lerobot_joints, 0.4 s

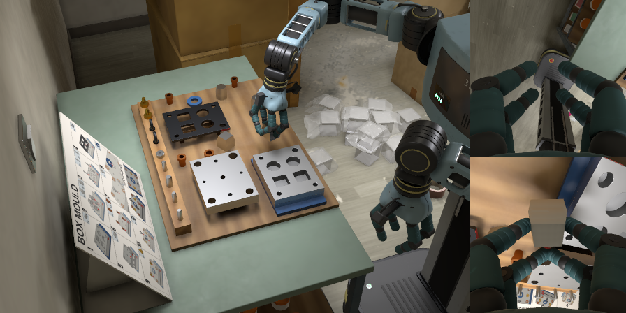R joints 84 63 -85 111 -99 80 120, 492 -247 104, 20 7 -98, -31 95 0, 29, tips 19 -23 130, 19 23 131, -19 5 125, -19 -5 125. L joints 110 65 -88 110 -75 106 -20, 422 279 247, -1 0 -100, 39 -92 -1, 22, tips 19 19 131, 19 -19 131, -19 -19 131, -19 18 131. Torso joints 724. Base. Camera 868 790 1037, -19 -71 -68, -95 30 -4
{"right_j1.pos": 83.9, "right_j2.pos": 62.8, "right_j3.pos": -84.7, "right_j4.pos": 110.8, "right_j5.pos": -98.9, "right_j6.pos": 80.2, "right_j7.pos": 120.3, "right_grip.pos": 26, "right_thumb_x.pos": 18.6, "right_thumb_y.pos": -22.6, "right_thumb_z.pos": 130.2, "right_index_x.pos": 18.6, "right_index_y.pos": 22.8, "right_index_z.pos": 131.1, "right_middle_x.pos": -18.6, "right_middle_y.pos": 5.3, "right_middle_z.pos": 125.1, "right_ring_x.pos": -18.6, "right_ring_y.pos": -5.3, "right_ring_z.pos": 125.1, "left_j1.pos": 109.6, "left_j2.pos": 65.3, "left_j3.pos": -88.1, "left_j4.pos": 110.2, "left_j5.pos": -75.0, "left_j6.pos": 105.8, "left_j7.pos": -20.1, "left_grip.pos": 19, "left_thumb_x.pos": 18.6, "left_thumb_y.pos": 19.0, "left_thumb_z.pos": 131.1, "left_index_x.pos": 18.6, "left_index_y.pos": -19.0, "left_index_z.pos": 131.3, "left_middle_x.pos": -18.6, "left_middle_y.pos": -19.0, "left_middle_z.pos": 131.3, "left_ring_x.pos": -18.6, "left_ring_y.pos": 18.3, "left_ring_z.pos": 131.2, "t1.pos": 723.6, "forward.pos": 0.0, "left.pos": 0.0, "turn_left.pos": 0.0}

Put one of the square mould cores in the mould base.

{"right_j1.pos": 85.5, "right_j2.pos": 41.0, "right_j3.pos": -86.8, "right_j4.pos": 103.1, "right_j5.pos": -103.6, "right_j6.pos": 83.7, "right_j7.pos": 148.5, "right_grip.pos": 13, "right_thumb_x.pos": 18.6, "right_thumb_y.pos": 1.9, "right_thumb_z.pos": 120.2, "right_index_x.pos": 18.6, "right_index_y.pos": -13.5, "right_index_z.pos": 112.9, "right_middle_x.pos": -18.6, "right_middle_y.pos": -9.6, "right_middle_z.pos": 116.3, "right_ring_x.pos": -18.6, "right_ring_y.pos": 9.6, "right_ring_z.pos": 116.3, "left_j1.pos": 109.7, "left_j2.pos": 65.4, "left_j3.pos": -88.0, "left_j4.pos": 110.3, "left_j5.pos": -74.9, "left_j6.pos": 105.8, "left_j7.pos": -20.0, "left_grip.pos": 20, "left_thumb_x.pos": 18.6, "left_thumb_y.pos": 19.4, "left_thumb_z.pos": 131.5, "left_index_x.pos": 18.6, "left_index_y.pos": -19.3, "left_index_z.pos": 131.4, "left_middle_x.pos": -18.6, "left_middle_y.pos": -19.3, "left_middle_z.pos": 131.4, "left_ring_x.pos": -18.6, "left_ring_y.pos": 18.7, "left_ring_z.pos": 131.3, "t1.pos": 723.7, "forward.pos": 0.0, "left.pos": -0.1, "turn_left.pos": 0.0}
